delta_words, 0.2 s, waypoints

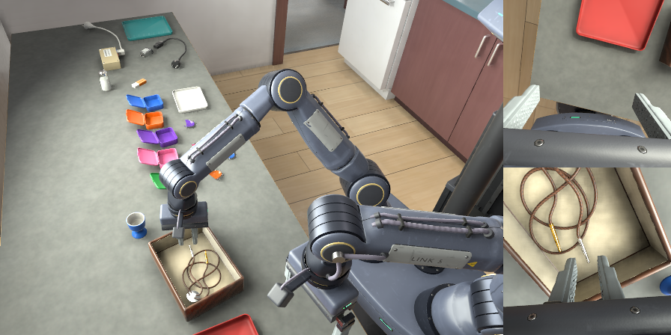R -144 860 613, 0 100 0, -99 0 -11, 24. L 118 642 319, 0 100 0, -54 0 84, 110. Camera 928, 2 70 72, 100 -2 0

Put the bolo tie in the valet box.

R left 1 up 41 away 2 L right 0 tipaway 0
